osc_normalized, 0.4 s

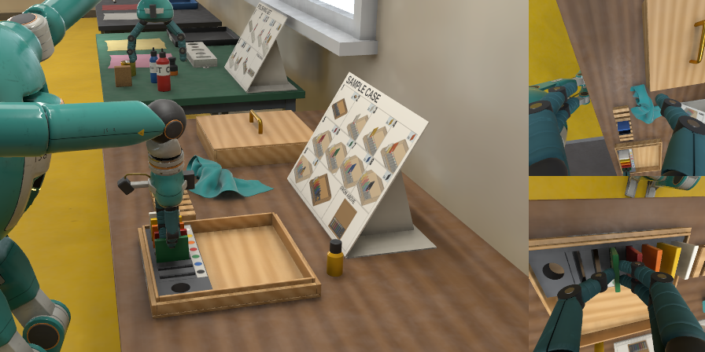R 459 -337 79, -2 19 -98, -21 96 19, 3, tips 0 -10 145, 12 9 147, -12 9 146. L 366 298 276, 1 0 -100, 100 0 1, 110, tips 0 64 146, 12 -63 146, -12 -63 146. Base. Camera 610 -1465 638, 1 93 -36, 100 -1 0

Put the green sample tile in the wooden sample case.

[0.006, 0.005, -0.005, -0.011, 0.008, 0.001, 0.85, 0.000, -0.104, 0.033, 0.000, 0.090, 0.028, 0.000, 0.080, 0.028, 0.000, 0.000, 0.000, 0.000, 0.000, 0.000, -0.75, 0.000, 0.000, 0.000, 0.000, 0.000, 0.000, 0.000, 0.000, 0.000, 0.000, 0.000, 0.000]
